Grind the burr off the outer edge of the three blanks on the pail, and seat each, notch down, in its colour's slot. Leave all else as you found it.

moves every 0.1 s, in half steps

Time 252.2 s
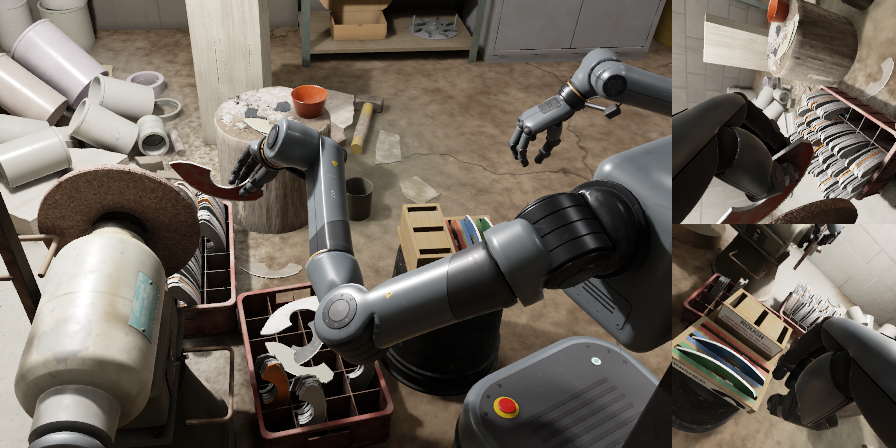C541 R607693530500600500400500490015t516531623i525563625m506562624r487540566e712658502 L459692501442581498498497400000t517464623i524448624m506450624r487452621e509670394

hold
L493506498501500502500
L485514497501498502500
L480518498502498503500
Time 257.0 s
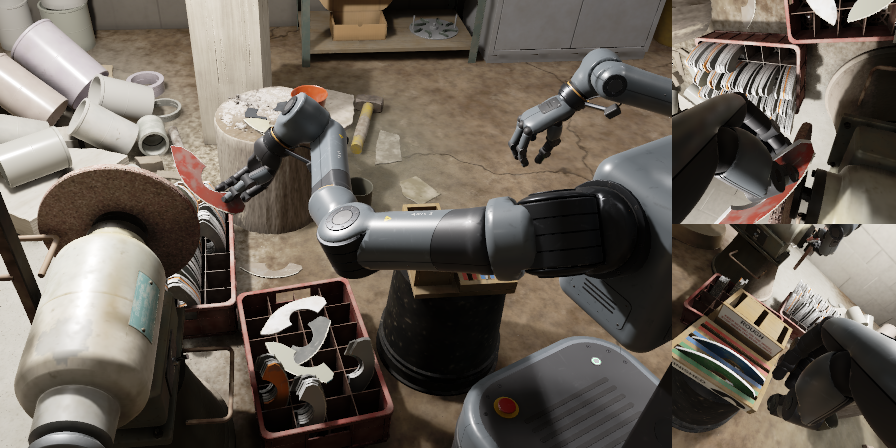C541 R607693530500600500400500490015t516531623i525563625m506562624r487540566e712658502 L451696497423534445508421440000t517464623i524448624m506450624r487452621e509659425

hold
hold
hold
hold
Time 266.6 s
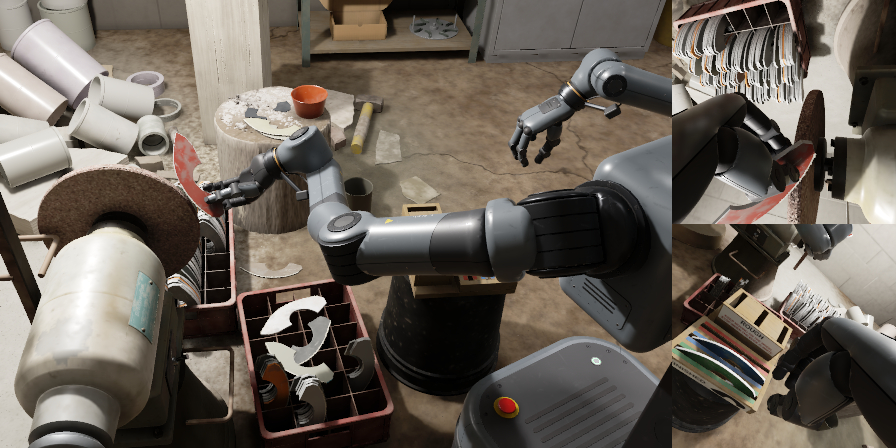C541 R607693530500600500400500490015t516531623i525563625m506562624r487540566e712658502 L442699498410505457522419446000t517464623i524449624m506450624r488456619e509661423

L496502498
L497500500502498499500
L499500498502498499500
hold
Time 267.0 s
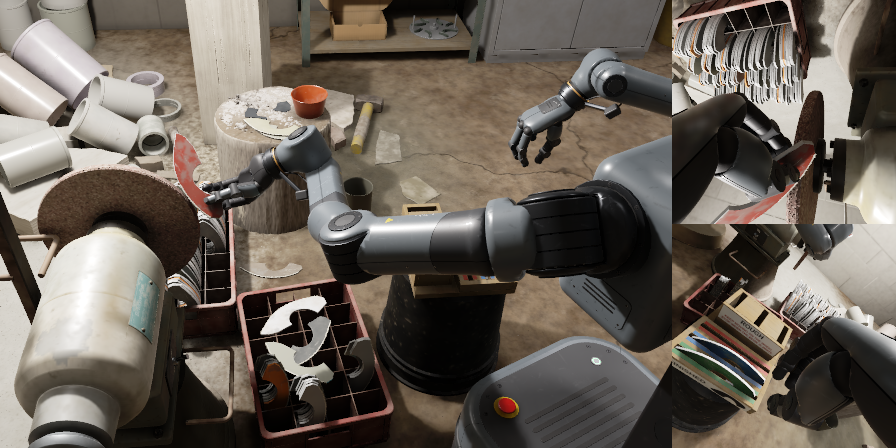C541 R608693530500600500400500490015t516531623i525563625m506562624r487540566e712658502 L441699499410506456521419445000t517464623i524449624m506450624r488456618e509661424

hold
hold
hold
hold
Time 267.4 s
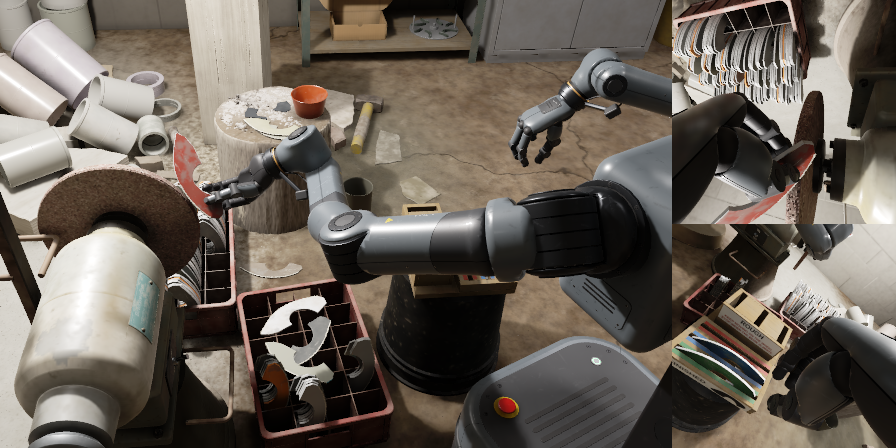C541 R608693530500600500400500490015t516531623i525563625m506562624r487540566e712658502 L441699498410506456521419445000t517465623i524449624m506450624r488456618e509661424

hold
hold
hold
hold
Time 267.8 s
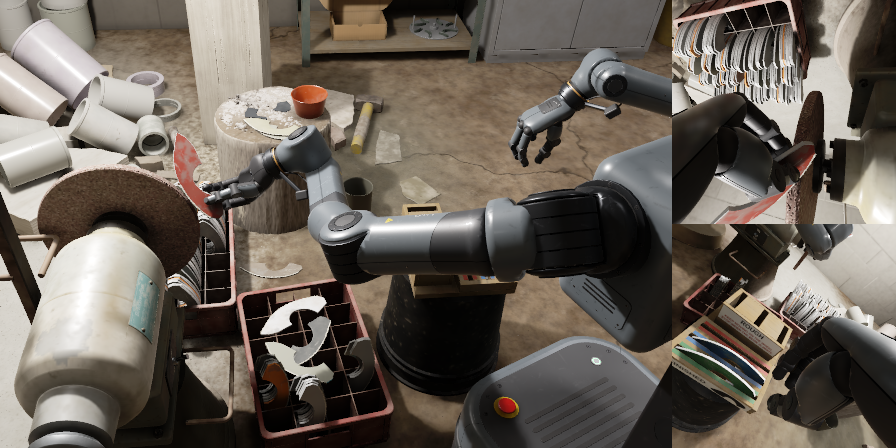C541 R608693530500600500400500490015t516531623i525563625m506562624r487540566e712658502 L441699498410506456522419445000t517465623i524449623m506450624r488456618e509661424

L497500500500496503500t503468485i499516492m500514491
L496500501498492507500
hold
L498500501500498503500
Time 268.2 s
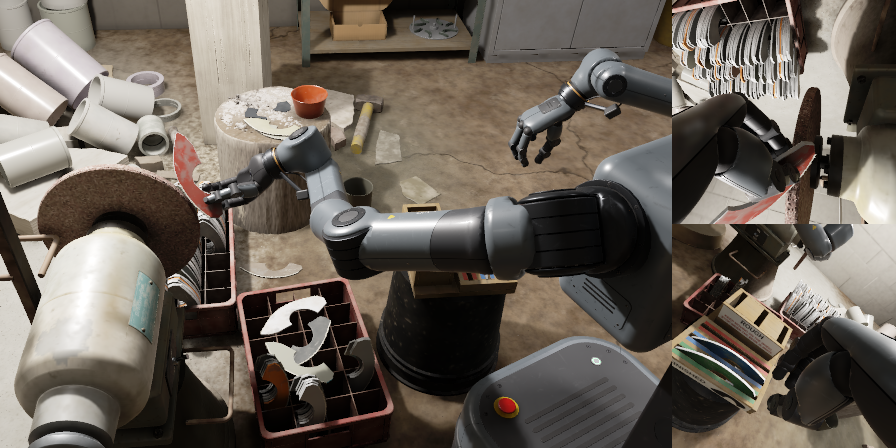C541 R607693530500600500400500490015t516531623i525563625m506562624r487540566e712658502 L441699499412503453526419447000t517465623i524449623m506450624r488457618e510661427

hold
hold
hold
hold
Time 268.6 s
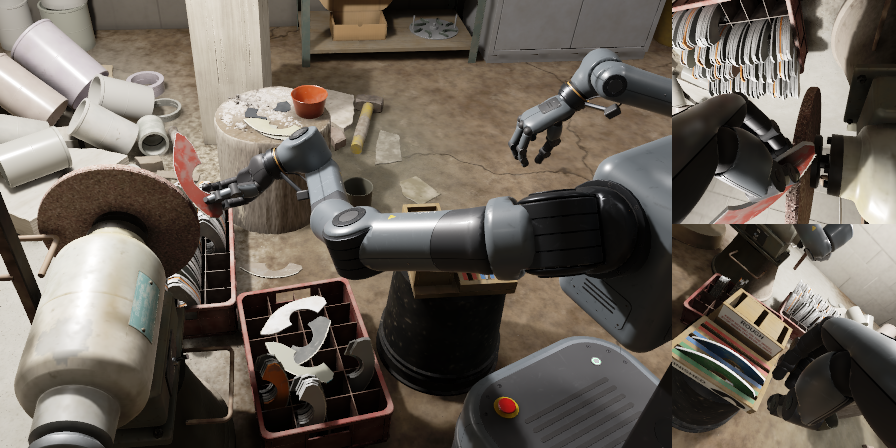C541 R607693530500600500400500490015t516531623i525563625m506562624r487540566e712658502 L441699499412502453526419447000t517465623i524449623m506450624r488457618e511661427

hold
L500500497
hold
hold
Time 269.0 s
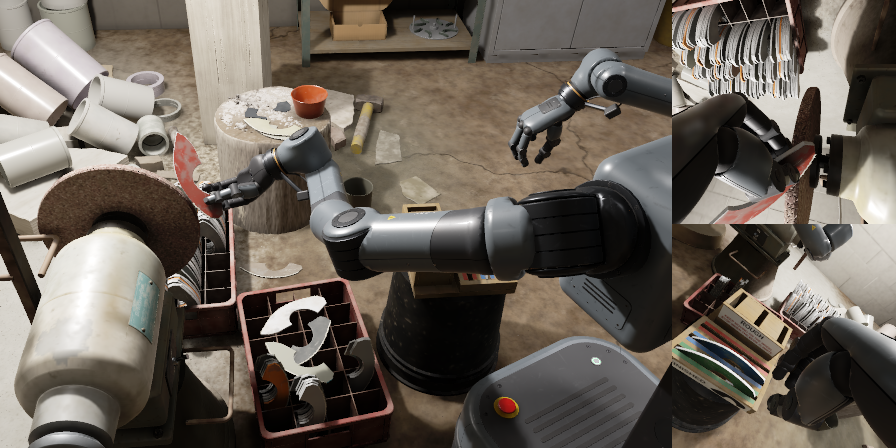C541 R607693530500600500400500490015t516531623i525563625m506562624r487540566e712658502 L441699498412502453526419447000t517465623i524449623m506450624r488457618e510662426

hold
hold
hold
hold
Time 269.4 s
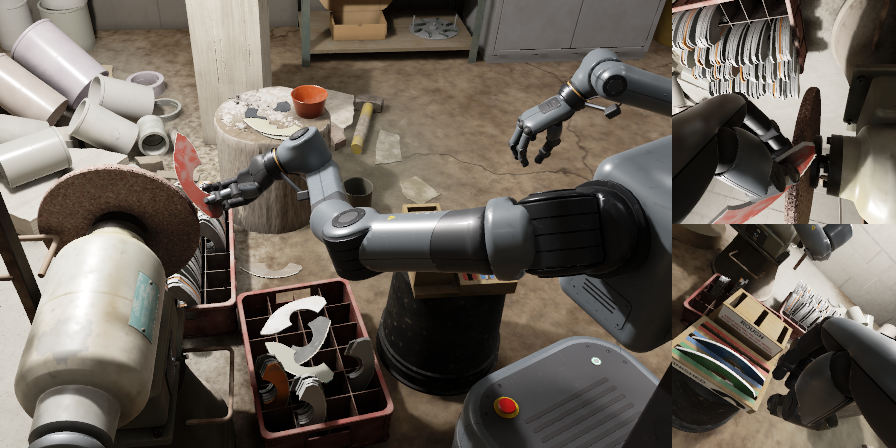C541 R607693530500600500400500490015t516531623i525563625m506562624r487540566e712658502 L441699498412502453526419447000t517465623i524449623m506450624r488457618e510662426

hold
hold
hold
Lm500513493
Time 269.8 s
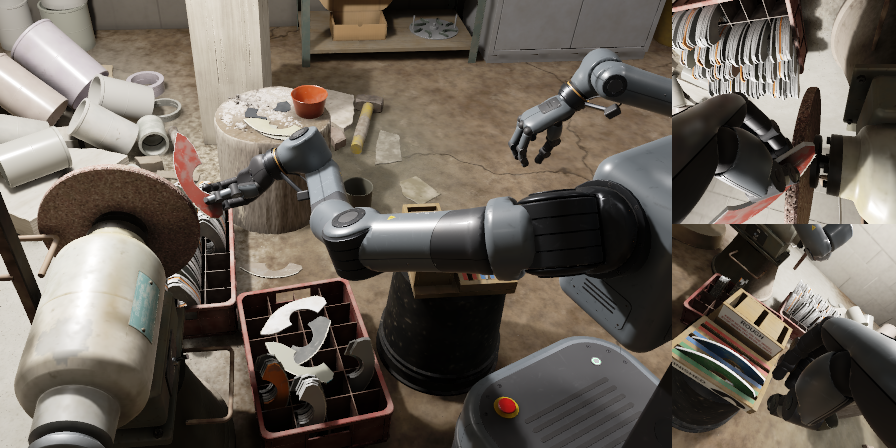C541 R607693530500600500400500490015t516531623i525563625m506562624r487540566e712658502 L441699498412502453526419447000t517465623i524449623m506450624r488457618e510662426

hold
L498502501500496503500
L497502502499492506500
hold
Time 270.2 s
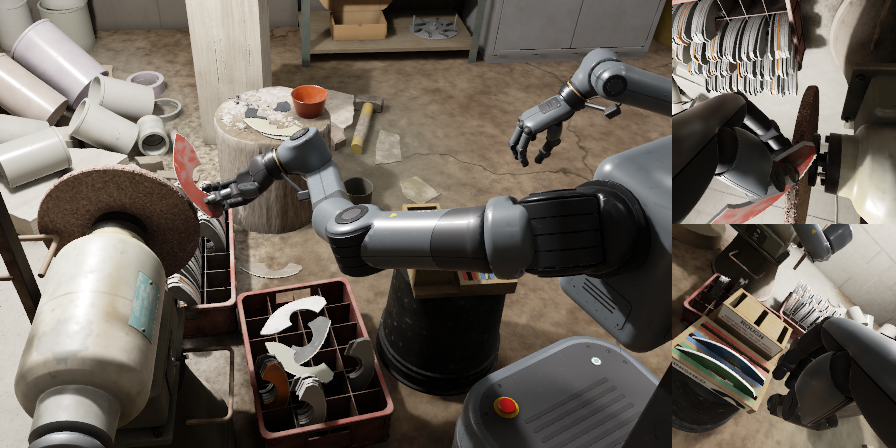C541 R607693530500600500400500490015t516531623i525563625m506562624r487540566e712658502 L441699499413500451529420448000t517465623i524449623m506450624r488457618e512662429

hold
hold
L500500497
hold
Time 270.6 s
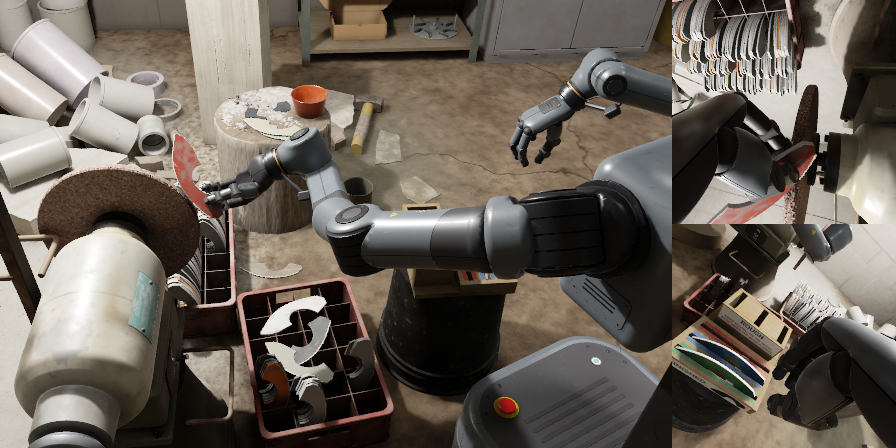C541 R607693530500600500400500490015t516531623i525563625m506562624r487540566e712658502 L441699498413500450530420448000t517465623i524449624m506450624r488456618e512662429

hold
hold
hold
hold
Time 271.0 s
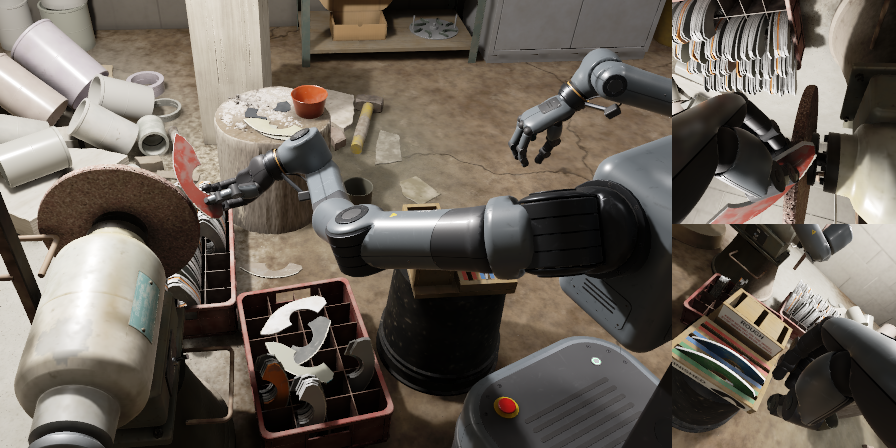C541 R607693530500600500400500490015t516531623i525563625m506562624r487540566e712658502 L441699498413500450530420448000t517465623i524449624m506450624r488456618e512662429

hold
hold
hold
hold
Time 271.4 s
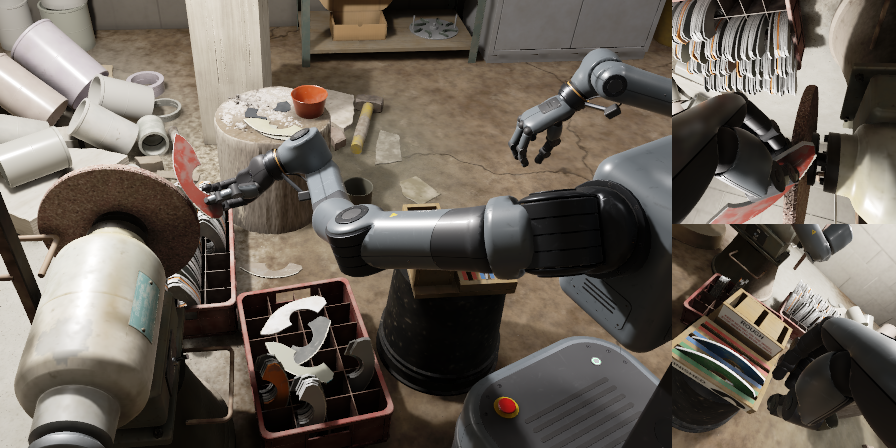C541 R607693530500600500400500490015t516531623i525563625m506562624r487540566e712658502 L441699498413500450530420448000t517465623i524449624m506450624r488456618e512662429

hold
L503496500504506499500
L505494503507512499500
L499490511504512505500
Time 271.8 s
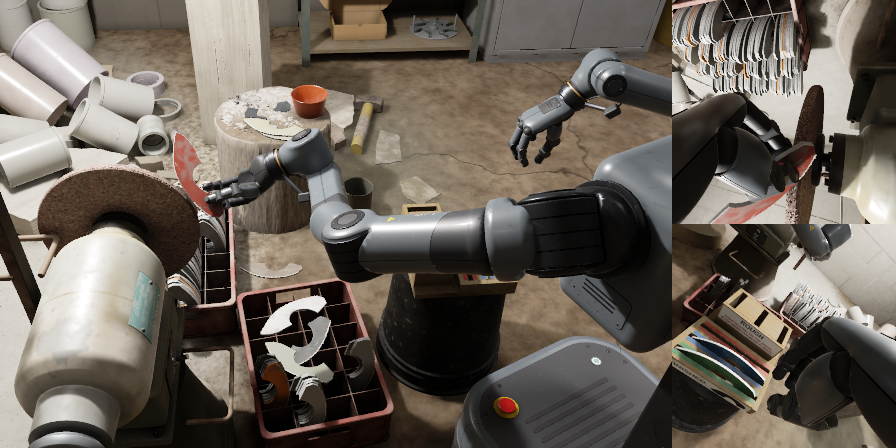C541 R607693530500600500400500490015t516531623i525563625m506562624r487540566e712658502 L441699499411501455527422444000t517464623i524449623m506450624r488456618e510662426

L492490519498510514500
L487494516493512521500
L486500508491516520500
L487502503491516517500
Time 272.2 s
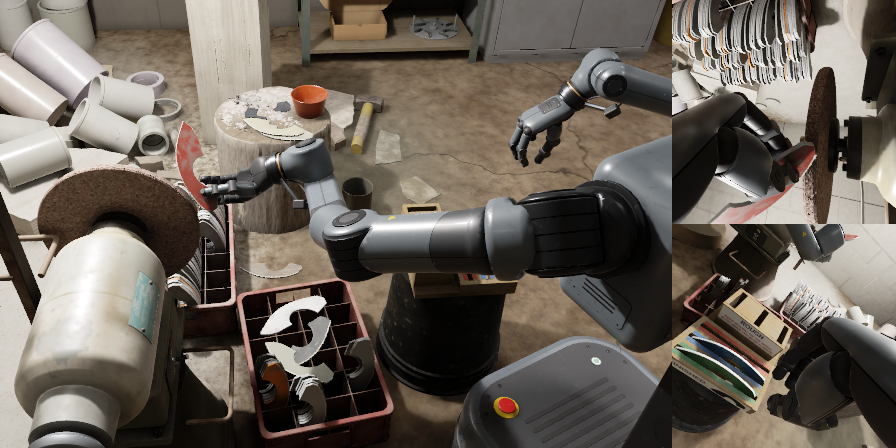C541 R607693530500600500400500490015t516531623i525563625m506562624r487540566e712658502 L439697502408487464533423445000t517464623i524449623m506450624r488456618e510662426

L488502501494514515500
L490502497
L492502496
L496500498
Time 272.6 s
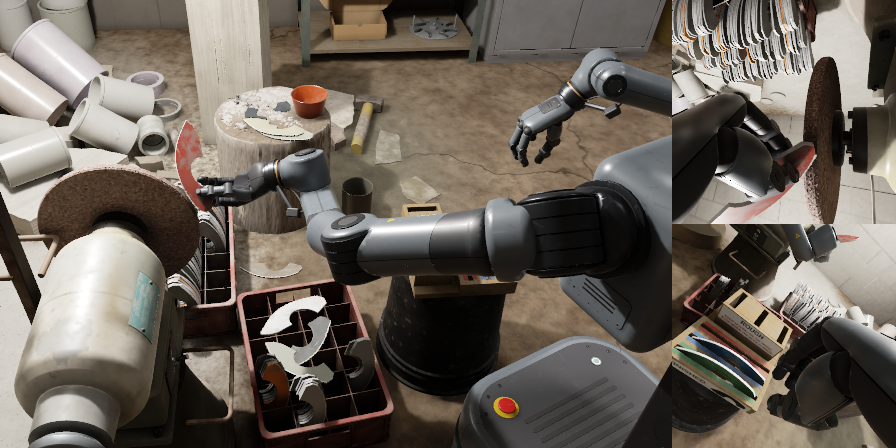C541 R607693530500600500400500490015t516531623i525563625m506562624r487540566e712658502 L437697502407481468534424445000t517464623i524449623m506450624r488456618e510662424

L499500498
hold
hold
hold
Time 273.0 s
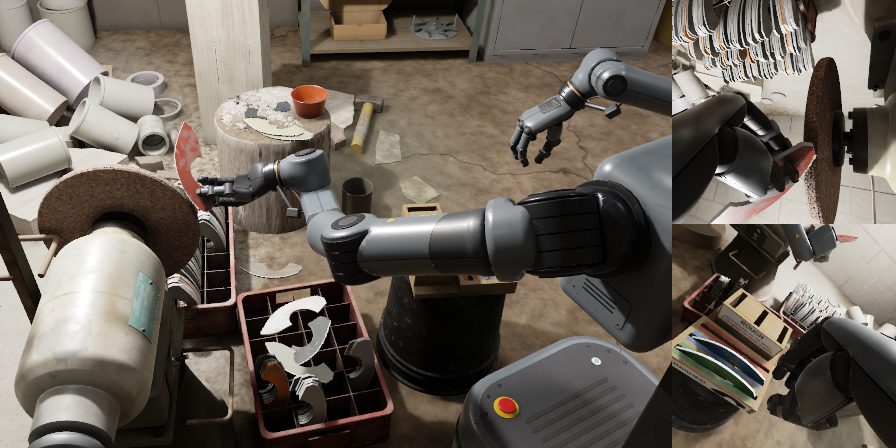C541 R608693530500600500400500490015t516531623i525563625m506562624r487540566e712658502 L437697502407482468534424445000t516464623i524449623m506449624r488456618e510662424

hold
hold
hold
hold
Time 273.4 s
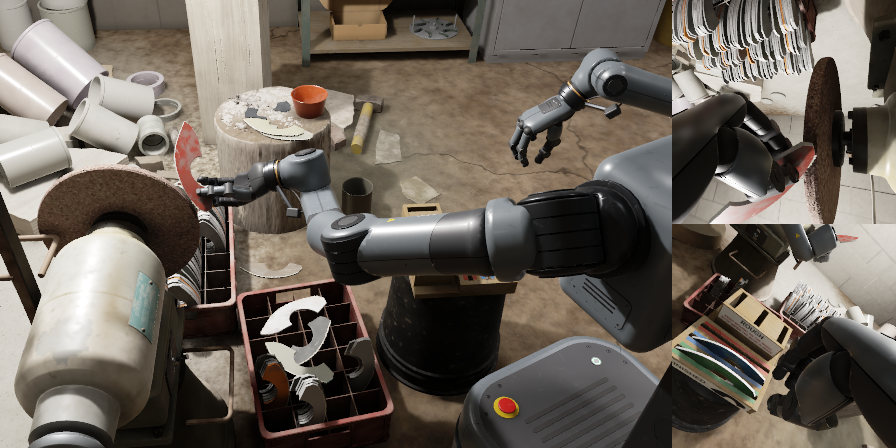C541 R608693530500600500400500490015t516531623i525563625m506562624r487540566e712658502 L437697502407482468534424445000t516464623i524449623m506449625r488456618e510662424

hold
hold
L498500501t505468484i499515492m500515491
L497498502500500503500
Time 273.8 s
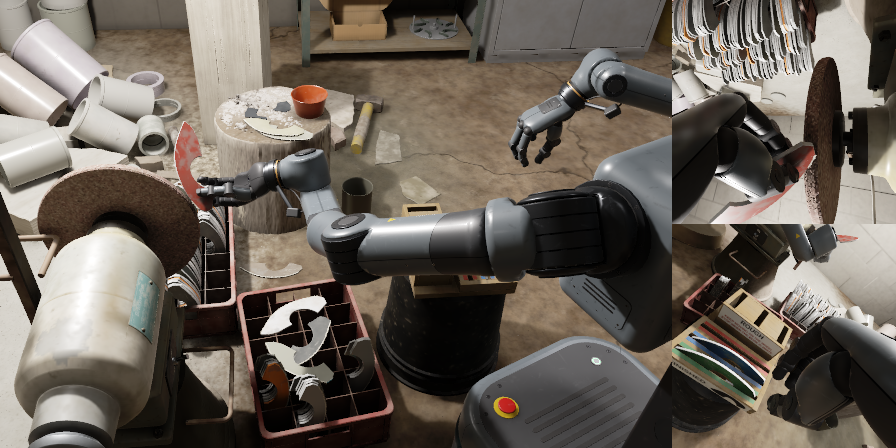C541 R607693530500600500400500490015t516531623i525563625m506562624r487540566e712658502 L437697502407481468534424445000t516464623i524449623m506449624r488456618e510662424

hold
L496498501
L497498500500502500500
hold
